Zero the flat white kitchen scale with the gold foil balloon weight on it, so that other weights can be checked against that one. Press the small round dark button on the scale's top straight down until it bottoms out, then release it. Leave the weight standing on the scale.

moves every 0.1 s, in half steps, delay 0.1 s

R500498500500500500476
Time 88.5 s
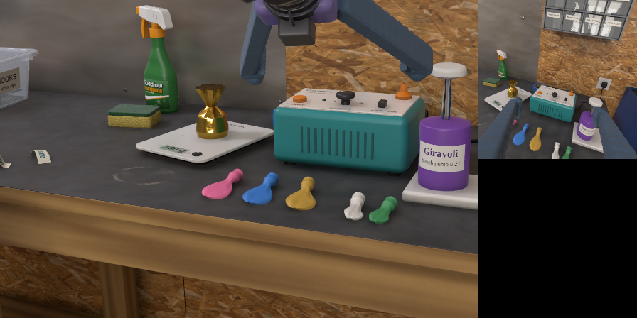C518 R531559514523545587597495477190e460417442

R492502507497500500500
R478510519492500501460
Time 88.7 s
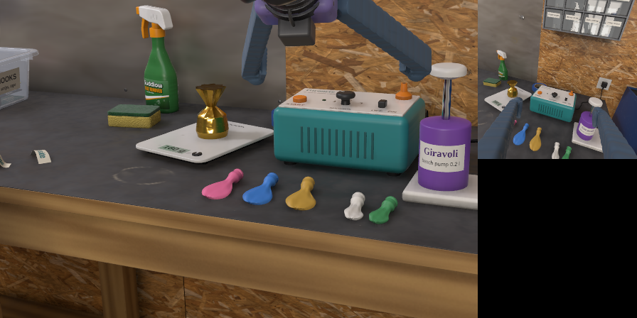C518 R531559514523545586597495477166e459417442

R464520535486500502476
R455528546482500501471
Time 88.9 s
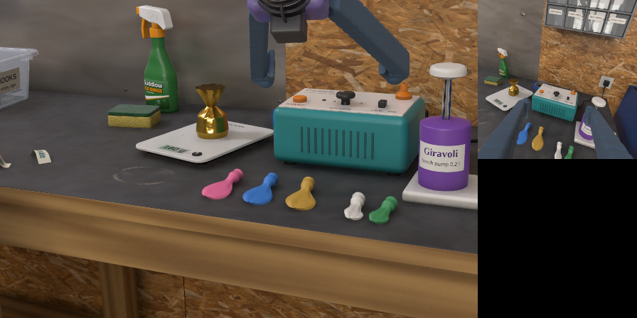C518 R528561517523548585597495477142e459415444

R448532556479500502500
R441536566476498502468
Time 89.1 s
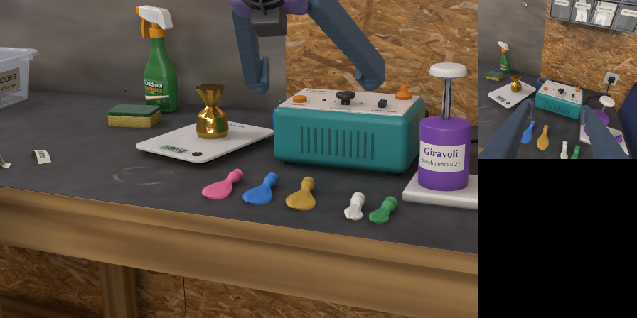C518 R523564522523553581597493477119e457411449

R437538570475496504500
R440538573475494504468
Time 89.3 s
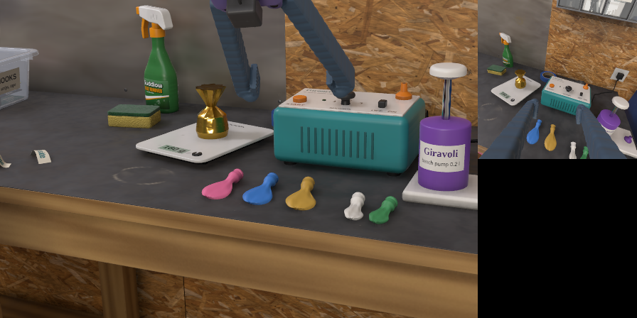C518 R517568529523560576597492478095e454406457

R440536573476494502500
R440538573476494502469
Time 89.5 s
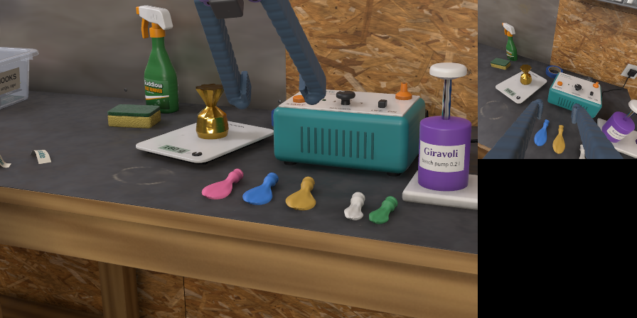C518 R509574539520569570598491481071e450401471

R442538574476492502500
R446540575476492502468
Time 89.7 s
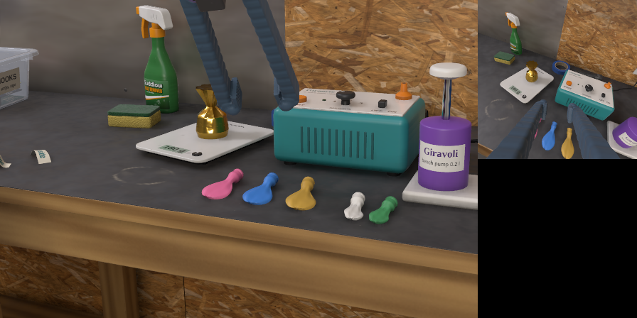C518 R504577545519573565598490483048e449399476

R448540573477492500500
R450538570478494499500
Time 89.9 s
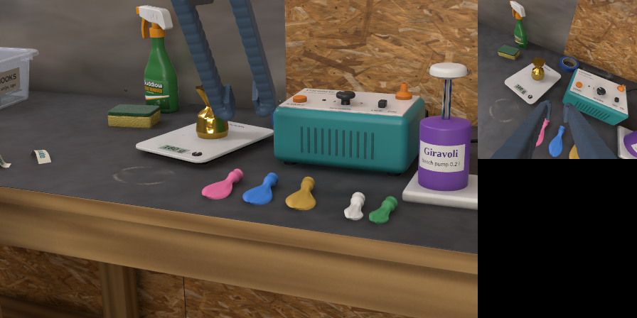C518 R499582554517579559598489486024e446397486

R454536568480494500476
R456538569480492500500
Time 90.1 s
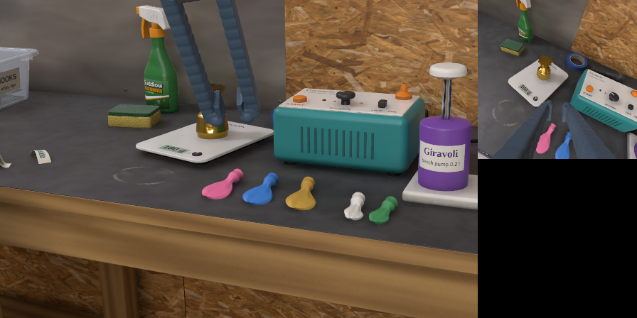C518 R494586561516583553599487489019e444396497

R458538569481492498500
R461536566484494498500
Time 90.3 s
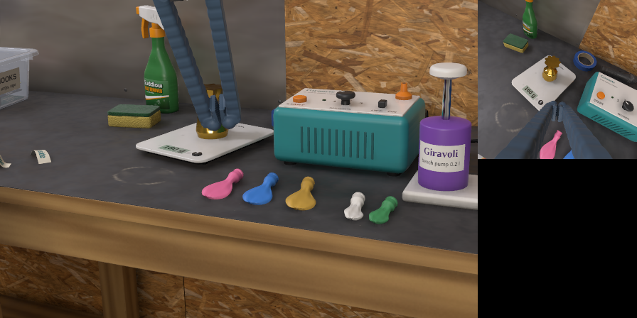C518 R489591569515587546599487493000e442396507

R465530556486496499500
R475522544488496499500
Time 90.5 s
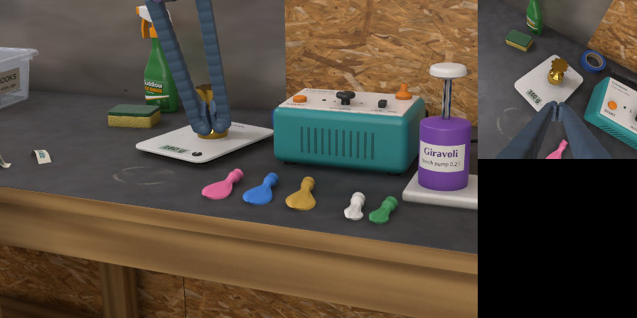C518 R485595576515590541599486496000e439397516

R483514530493498500500
R492506514
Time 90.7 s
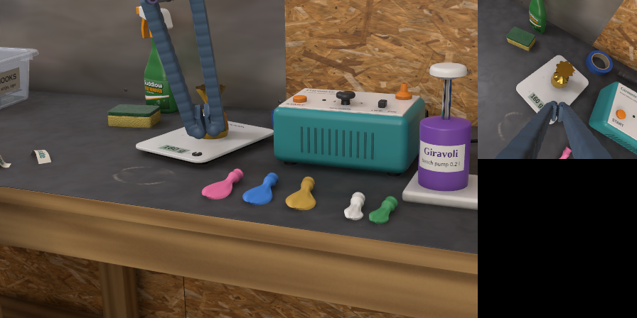C518 R482597581515592536599485498000e437398526

hold
hold
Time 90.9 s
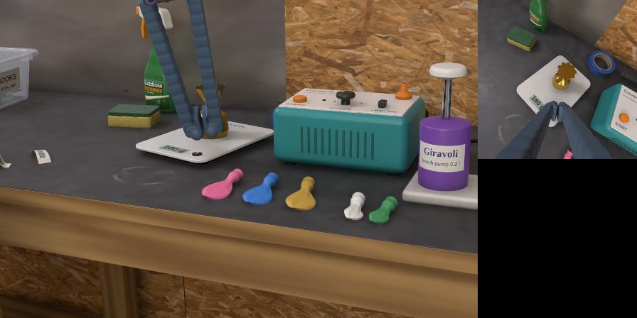C518 R482598581514592536599485498000e437398526

hold
hold
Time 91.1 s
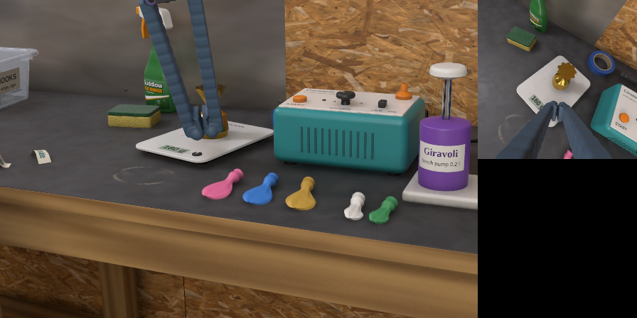C518 R482598581514592537599485498000e437399526

hold
R498494499
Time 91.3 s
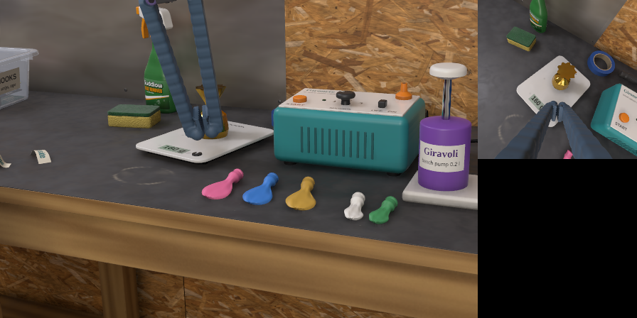C518 R482598581514592537599485498000e437399526

R500494497
hold
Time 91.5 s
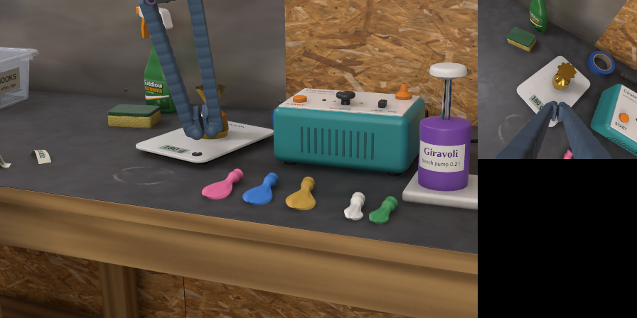C518 R482597581514592537599485498000e437398526

hold
hold
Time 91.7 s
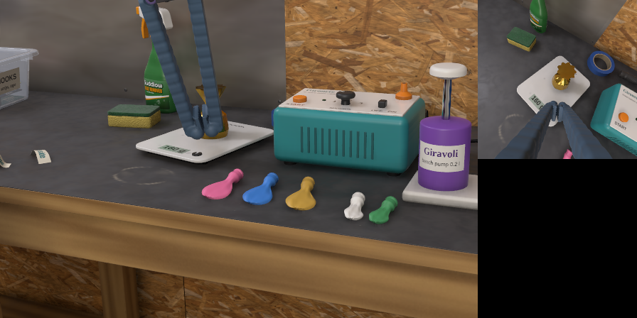C518 R482597581514592537599485498000e437398526

hold
R498500499
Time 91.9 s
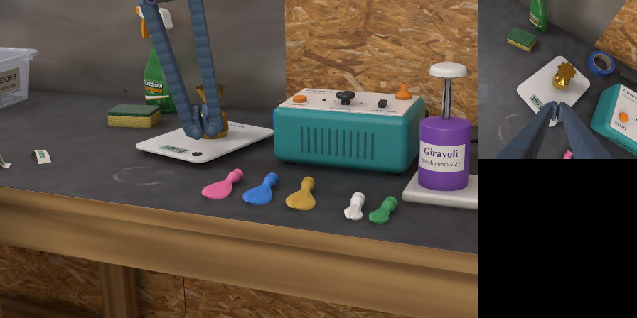C518 R482597581514592537599485498000e437398526

R497504498
R497506498
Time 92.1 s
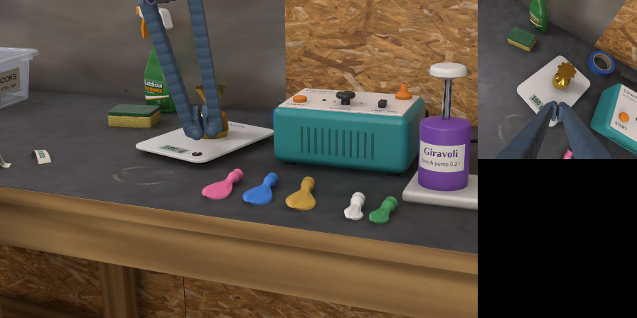C518 R482598581514592537599486498000e437398526

R500506497
R500506497
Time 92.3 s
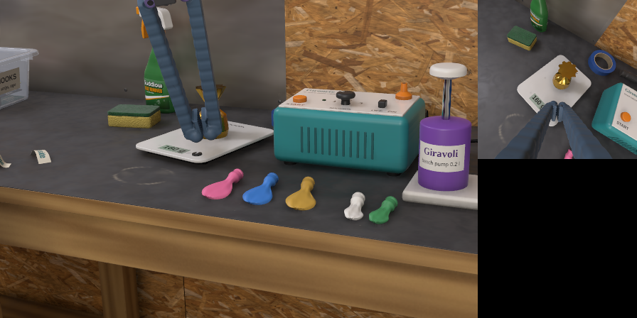C518 R482599581514592537599486498000e438399526

R500508497
R498508499
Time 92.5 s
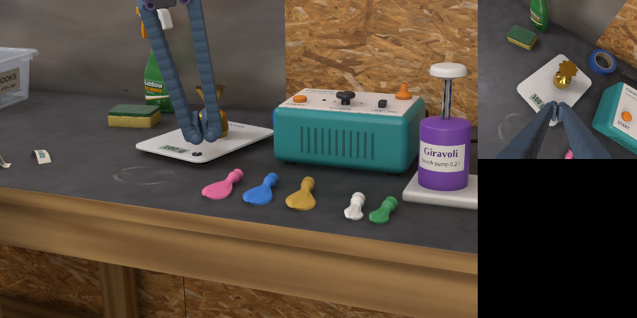C518 R482600581514592537599486498000e439400526

R498508499
R498508499
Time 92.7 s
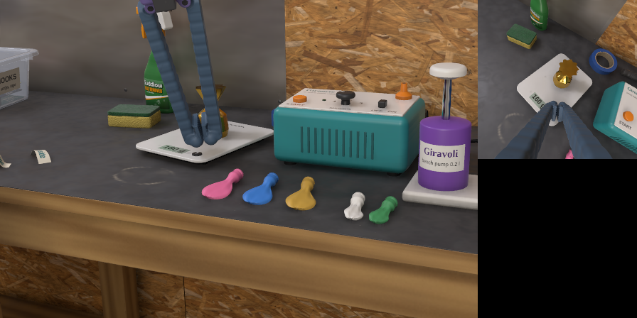C518 R482601581514592537599486498000e440401527

R500508497
R501506498
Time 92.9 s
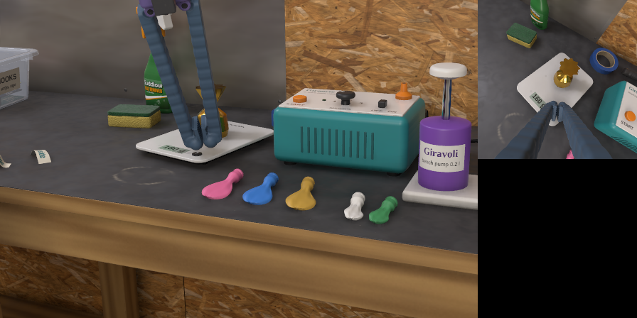C518 R482602581514592537599486498000e440401527

R500506500
R500506500
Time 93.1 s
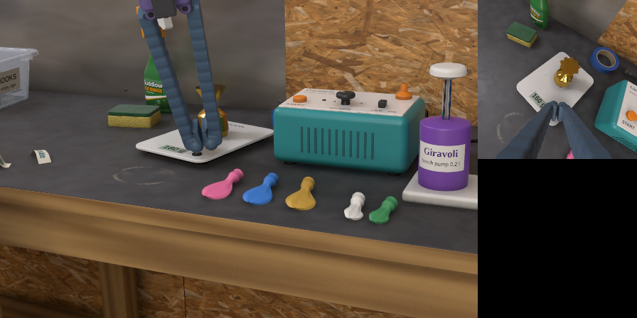C518 R482603580514592537599486498000e441402528

R498506499
R498506499
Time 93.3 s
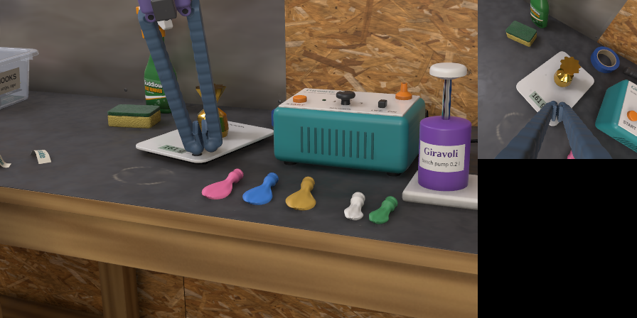C518 R482604581514592537599485498000e442403528

R498508499
R498510499
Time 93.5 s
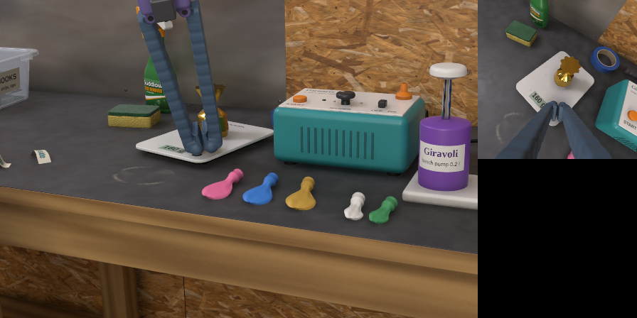C518 R482604581515592537599485498000e442403528

R500498500
hold
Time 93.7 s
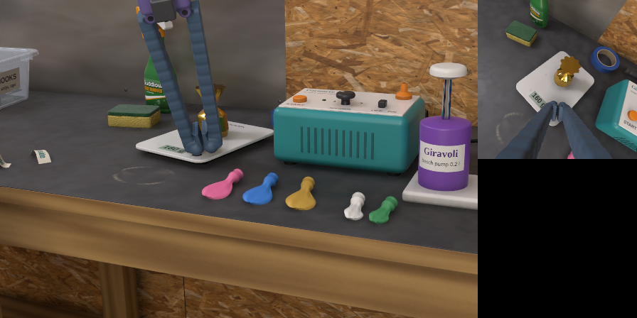C518 R482604581514592537599485498000e442403528

hold
hold
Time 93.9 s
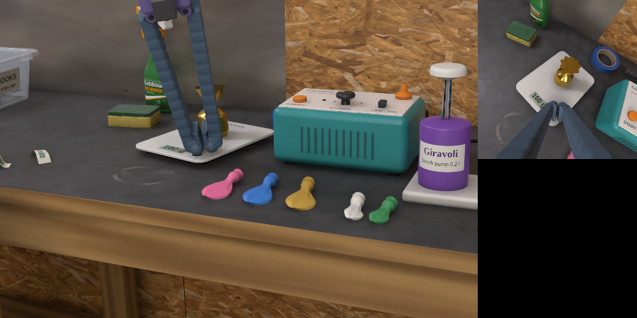C518 R482604581514592537599486498000e442403528

hold
hold
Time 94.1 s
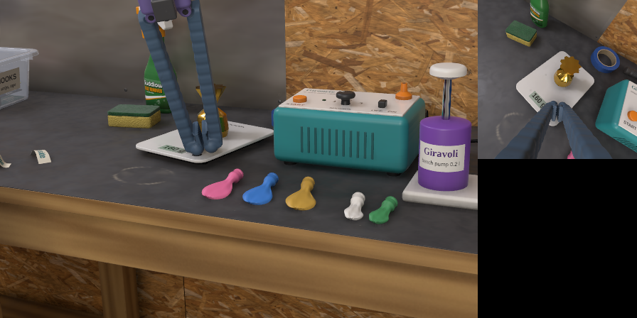C518 R482604581514592537599486498000e442403528

R498484499
R497468498500500500540
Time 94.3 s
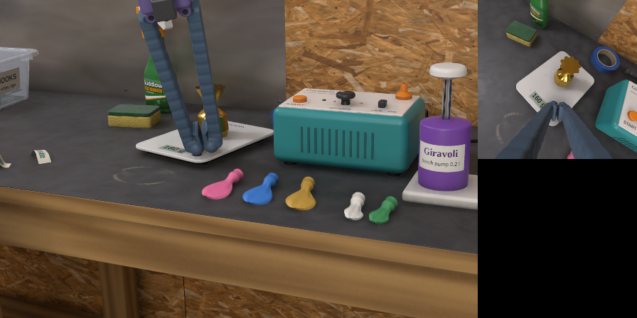C518 R482604581514592537599486498000e442403528

R493448492500500500540
R488432489500500500540
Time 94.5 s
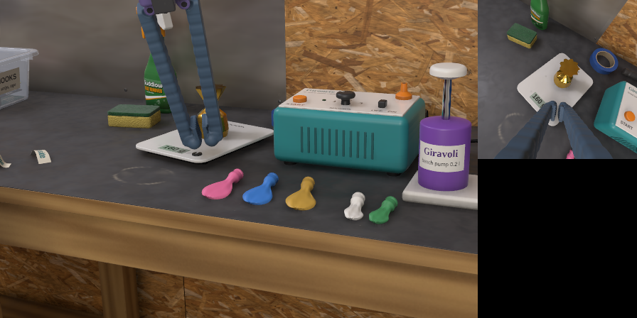C518 R481600580514592537599485498015e440401527

R480420483500500500540
R471416476500498500540
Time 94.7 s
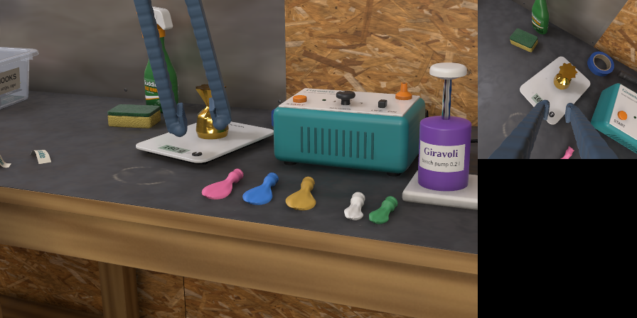C518 R480592579515592537599485498050e434396524

R464422471500498500540
R464434471500500500540
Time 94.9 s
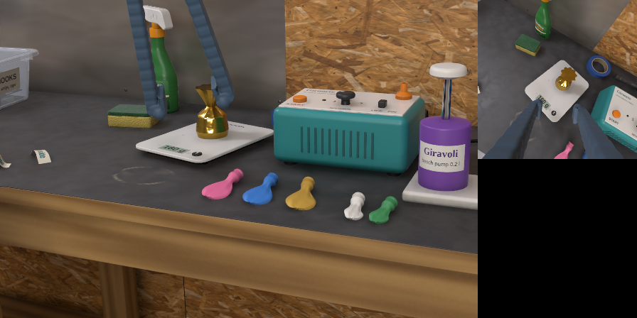C518 R476582576515592537599485498100e422386516

R468450476499500502540
R476464482499500502540
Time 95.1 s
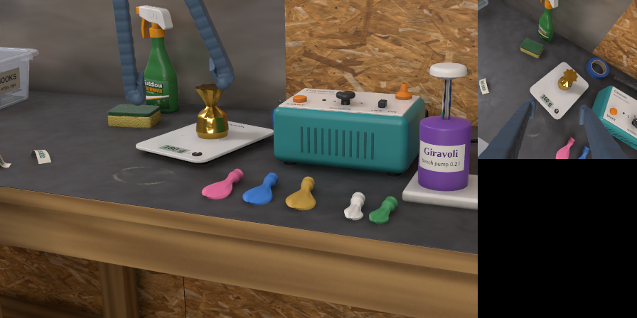C518 R473577573516592537599484498132e418384514

R487482488499500502540
R494496495499498502534
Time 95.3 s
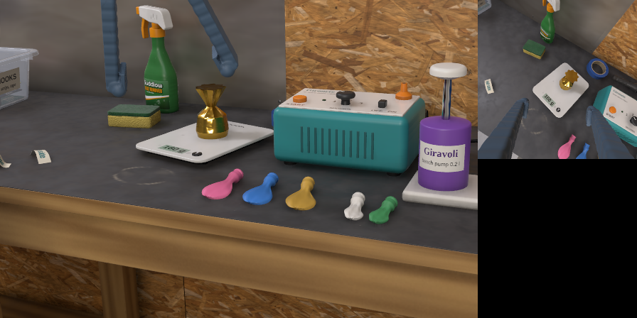C518 R471574572515592537599484498169e412381511

R500500500
hold
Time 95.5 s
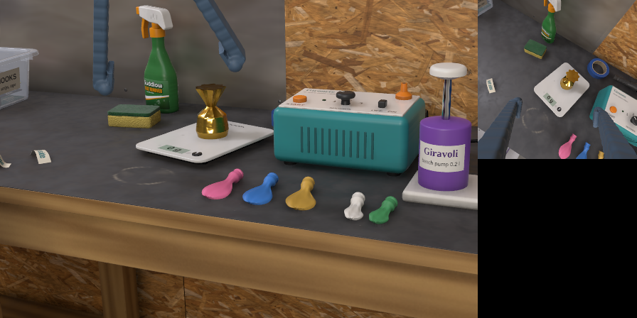C518 R471574572515592537599485499190e412380510

hold
hold
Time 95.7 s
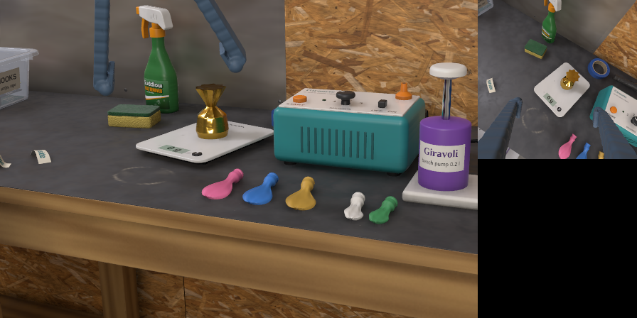C518 R470574572514592537599485499190e412381510

hold
hold
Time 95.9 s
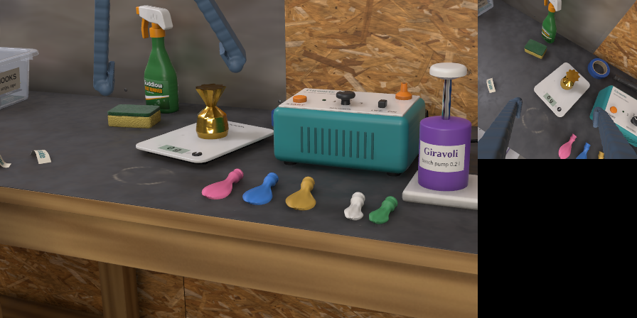C518 R470574572514592537599485499190e412381510

hold
hold
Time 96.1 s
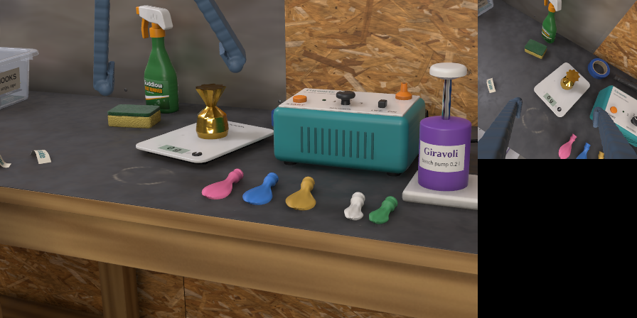C518 R470574572514592537599485499190e412381510

hold
hold
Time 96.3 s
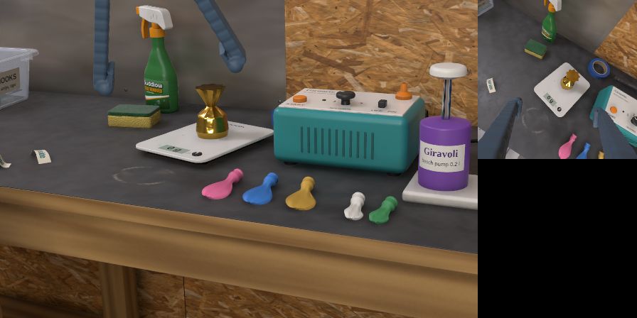C518 R470574572514592537599485499190e412381510

hold
hold
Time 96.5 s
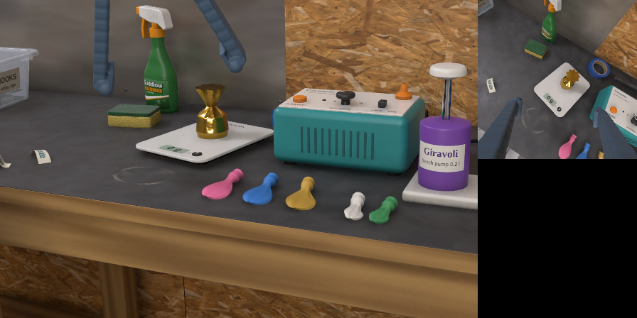C518 R470574572514592537599485499190e412381510

hold
hold
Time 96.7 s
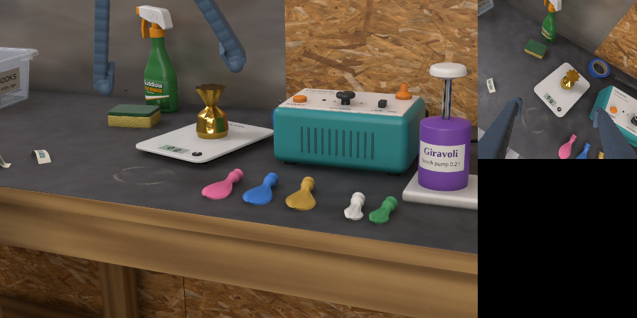C518 R470574572514592537599485499190e412381510

hold
hold
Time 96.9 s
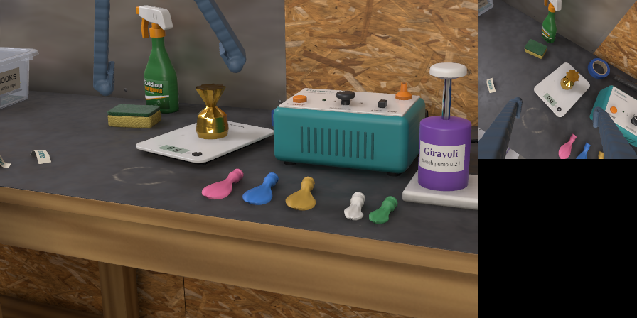C518 R470574572514592537599485499190e412381510

done
